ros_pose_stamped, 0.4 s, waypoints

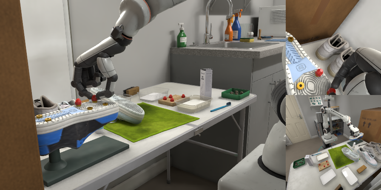R 548 269 857, 2 1 -100, 92 40 3, 2, tips 24 49 154, 26 82 157, 9 63 97, -14 58 86, -31 57 78. Base. Camera -112 767 1072, 66 -71 -24, -74 -67 -3
pose: {position: {x: 0.5483, y: 0.2686, z: 0.8568}, orientation: {x: 0.549, y: 0.836, z: 0.012, w: 0.007}}
gripper: {position: 0.0019}
thumb: {thumb_x: 0.0243, thumb_y: 0.0492, thumb_z: 0.1544}
index: {index_x: 0.0259, index_y: 0.0821, index_z: 0.1568}
middle: {middle_x: 0.0092, middle_y: 0.0626, middle_z: 0.0967}
ring: {ring_x: -0.0140, ring_y: 0.0581, ring_z: 0.0856}
little: {little_x: -0.0308, little_y: 0.0567, little_z: 0.0777}
base: {forward: 0.0000, left: 0.0000, turn_left: 0.000}

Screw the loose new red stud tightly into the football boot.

pose: {position: {x: 0.5459, y: 0.2681, z: 0.8560}, orientation: {x: 0.696, y: 0.718, z: 0.009, w: 0.011}}
gripper: {position: 0.0000}
thumb: {thumb_x: 0.0251, thumb_y: 0.0526, thumb_z: 0.1526}
index: {index_x: 0.0267, index_y: 0.0773, index_z: 0.1546}
middle: {middle_x: 0.0092, middle_y: 0.0626, middle_z: 0.0969}
ring: {ring_x: -0.0142, ring_y: 0.0582, ring_z: 0.0857}
little: {little_x: -0.0303, little_y: 0.0567, little_z: 0.0778}
